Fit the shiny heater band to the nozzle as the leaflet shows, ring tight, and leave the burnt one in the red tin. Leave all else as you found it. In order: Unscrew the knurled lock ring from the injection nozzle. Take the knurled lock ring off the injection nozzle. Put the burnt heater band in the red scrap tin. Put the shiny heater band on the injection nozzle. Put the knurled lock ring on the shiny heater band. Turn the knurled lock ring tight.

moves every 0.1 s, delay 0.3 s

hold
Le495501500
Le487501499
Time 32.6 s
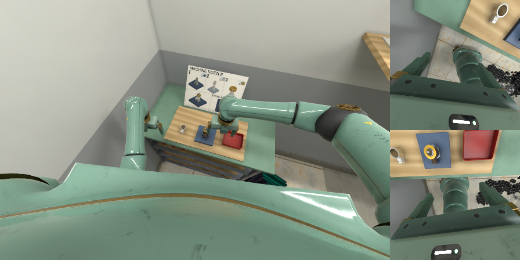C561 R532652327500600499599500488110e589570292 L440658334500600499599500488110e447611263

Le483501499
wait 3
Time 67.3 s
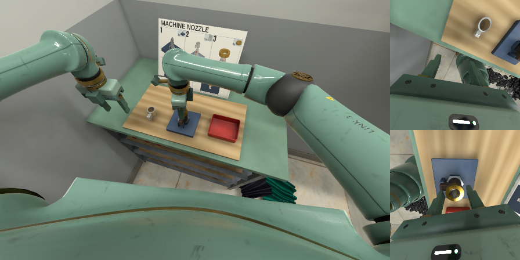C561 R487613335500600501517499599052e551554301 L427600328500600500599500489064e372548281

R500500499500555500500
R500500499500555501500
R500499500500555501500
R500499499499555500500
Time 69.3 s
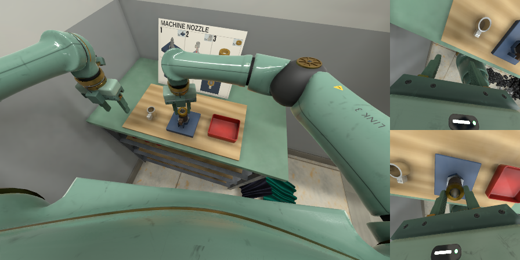C561 R487613334501600500595499531040e551548302 L427600328500600500599500489064e372548281

R500499500501446500500
R500499500500446500500
R501499500500445500500
R501499500500445500500
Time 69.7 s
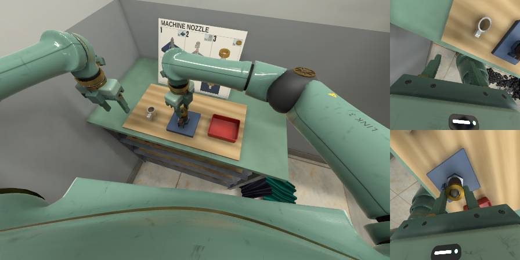C561 R487613334501600501541499591038e551553302 L427600328500600500599500489064e372548281

R501499500500445500500
R501499501500446500500
R501499501500446500500
R501499501501445500500
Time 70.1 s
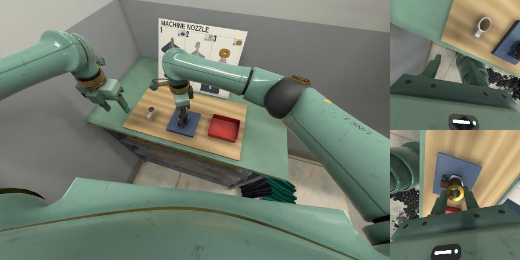C561 R487613334500600500470500595038e551556301 L427600328500600500599500489064e372548281

R501499501501445500500
R501499501501445500500
R501499501501446500500
R501498501501446500500
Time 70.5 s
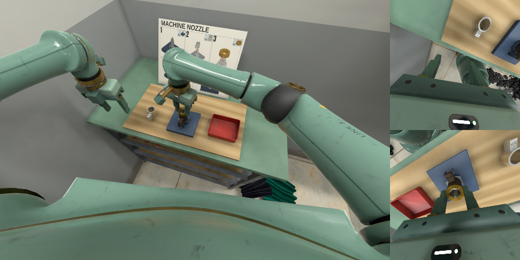C561 R487613334500600500409500541038e551559300 L427600328500600500599500489064e372548281

R501498501501445500500
R501498501501445500500
R501497501501445500500
R500497501501446500500
